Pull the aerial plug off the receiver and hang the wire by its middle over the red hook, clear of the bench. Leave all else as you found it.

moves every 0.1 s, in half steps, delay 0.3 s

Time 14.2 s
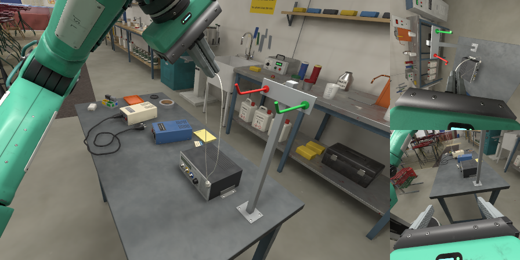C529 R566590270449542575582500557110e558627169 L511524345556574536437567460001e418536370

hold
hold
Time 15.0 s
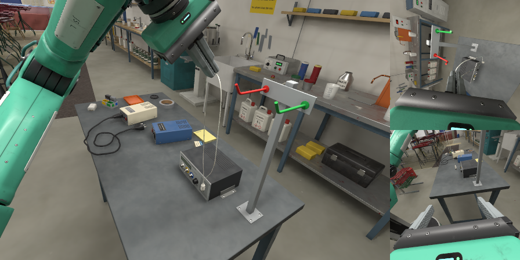C529 R566590270449542575582500557110e558627169 L511524345557574536437567460001e418537370

hold
hold
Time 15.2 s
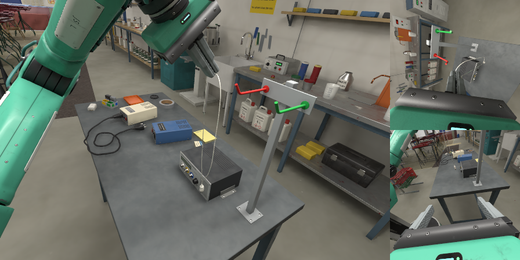C529 R566590270449542575582500557110e558627169 L511524345556574536437567460001e418537370

hold
hold
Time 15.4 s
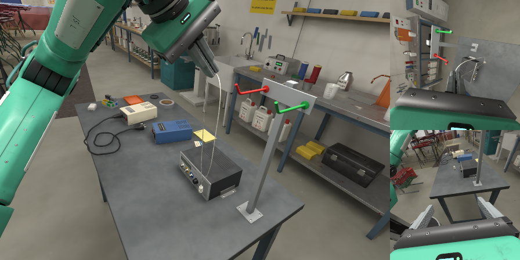C529 R566590270449542575582500557110e558627169 L511524345556574536437567460001e418537370

hold
hold
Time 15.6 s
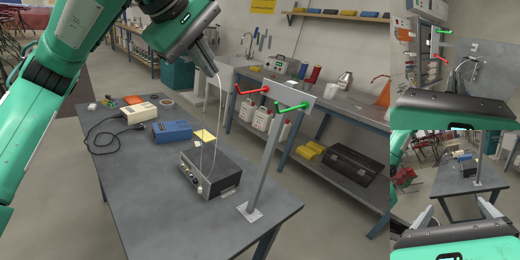C529 R566590270449542575582500557110e558627169 L511524345556574536437567460001e418537370

hold
hold
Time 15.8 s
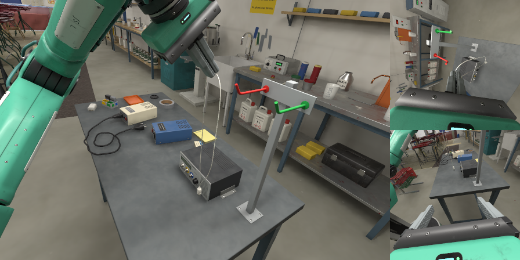C529 R566590270449542575582500557110e558627169 L511524345556574536437567460001e418537370

hold
hold
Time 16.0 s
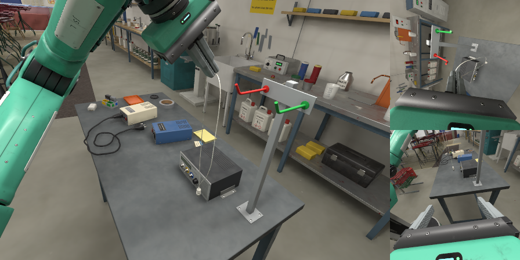C529 R566590270449542575582500557110e558627169 L511524345556574536437567460001e418537370

hold
hold
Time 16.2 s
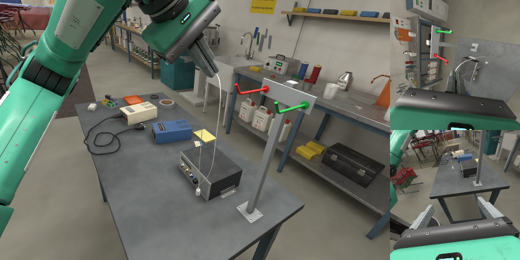C529 R566590270449542575582500557110e558627169 L511524345556574536437567460001e418537370

hold
hold
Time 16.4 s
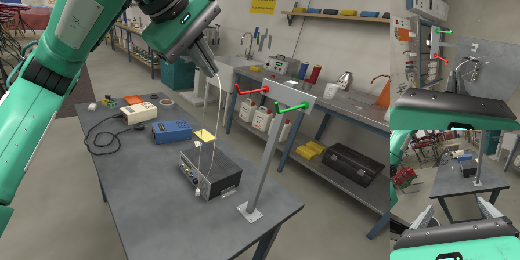C529 R566590270449542575582500557110e558627169 L511524345556574536437567460001e418537370

hold
hold
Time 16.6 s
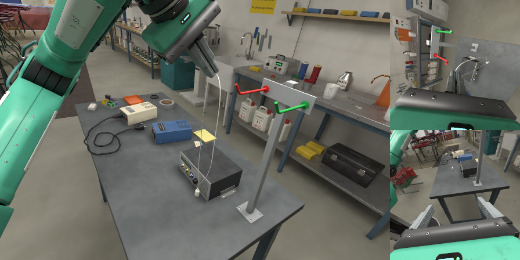C529 R566590270449542575582500557110e558627169 L511524345556574536437567460001e418537370

hold
hold
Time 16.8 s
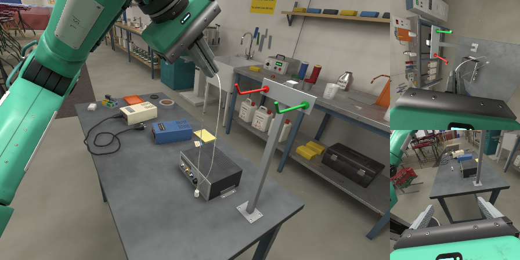C529 R566590270449542575582500557110e558627169 L511524345556574536437567460001e418537370

hold
hold
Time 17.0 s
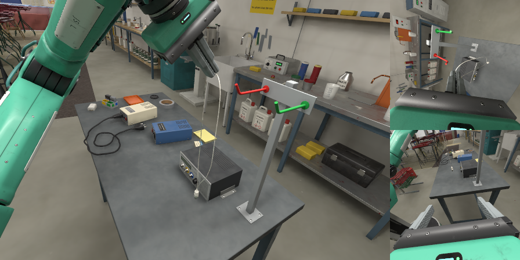C529 R566590270449542575582500557110e558627169 L511524345556574536437567460001e418537370

hold
hold
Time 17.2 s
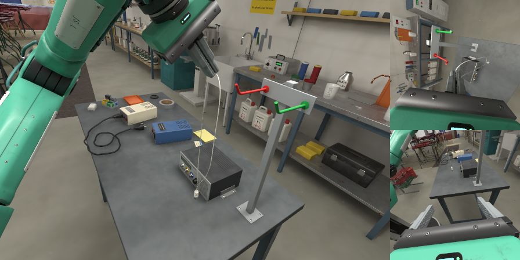C529 R566590270449542575582500557110e558627169 L511524345556574536437567460001e418537370

hold
hold
